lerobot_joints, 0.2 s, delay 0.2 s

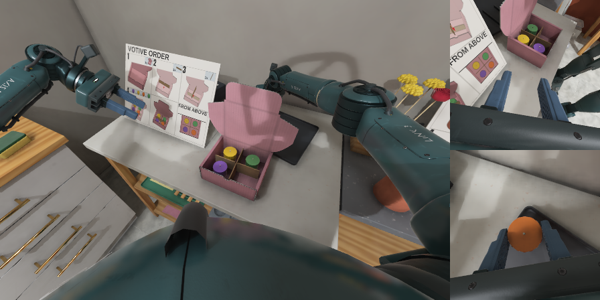R joints 79 21 -95 32 -98 42 16, 751 -283 58, 57 0 -82, 0 -100 0, 46. L joints 75 38 -64 59 -54 92 -82, 547 170 212, -21 -79 -57, -97 25 0, 40. Torso joints 431. Base. Head -9 49. Camera 106 -12 506, 65 -10 -76, -16 -99 0
{"right_j1.pos": 78.9, "right_j2.pos": 20.8, "right_j3.pos": -94.8, "right_j4.pos": 31.8, "right_j5.pos": -97.6, "right_j6.pos": 42.5, "right_j7.pos": 16.3, "right_grip.pos": 42, "left_j1.pos": 74.7, "left_j2.pos": 37.9, "left_j3.pos": -63.7, "left_j4.pos": 59.2, "left_j5.pos": -54.0, "left_j6.pos": 92.2, "left_j7.pos": -81.9, "left_grip.pos": 36, "t1.pos": 431.2, "forward.pos": 0.0, "left.pos": 0.0, "turn_left.pos": 0.0, "pan.pos": -9.1, "tilt.pos": 49.1}

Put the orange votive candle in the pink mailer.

{"right_j1.pos": 88.5, "right_j2.pos": 34.0, "right_j3.pos": -99.5, "right_j4.pos": 59.8, "right_j5.pos": -105.8, "right_j6.pos": 52.3, "right_j7.pos": 37.8, "right_grip.pos": 37, "left_j1.pos": 74.7, "left_j2.pos": 37.9, "left_j3.pos": -63.7, "left_j4.pos": 59.3, "left_j5.pos": -54.0, "left_j6.pos": 92.2, "left_j7.pos": -81.9, "left_grip.pos": 36, "t1.pos": 431.2, "forward.pos": 0.0, "left.pos": 0.3, "turn_left.pos": 0.0, "pan.pos": -9.0, "tilt.pos": 49.1}
